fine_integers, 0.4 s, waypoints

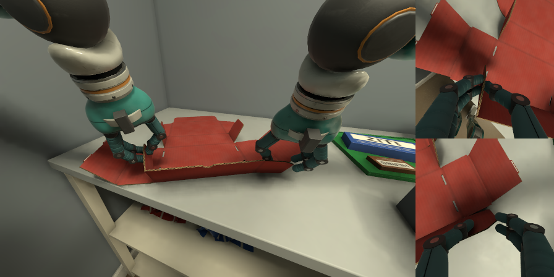R 444 -164 881, 39 -14 -91, -26 -96 3, 37, tips 0 -28 146, 12 26 146, -12 26 146. L 452 133 900, 39 2 -92, 43 -89 16, 0, tips 0 4 143, 12 -8 146, -12 -11 147. Base. Head 0 28. Camera 199 0 1064, 88 0 -47, 0 -100 0
44359,-16362,88112,29610,-3866,6319,3695,0,-2777,14552,1152,2608,14614,-1151,2648,14645,45240,13347,89956,29204,7128,6075,0,0,391,14311,1151,-794,14600,-1151,-1147,14738,0,0,0,17,4876

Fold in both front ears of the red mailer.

42966,-17477,87730,29224,-5272,6098,3697,0,-2834,14599,1151,2644,14622,-1151,2680,14650,45426,13252,89851,29108,7089,6116,0,0,-2264,12479,1151,1857,13087,-1152,1324,13571,8,0,0,12,4876
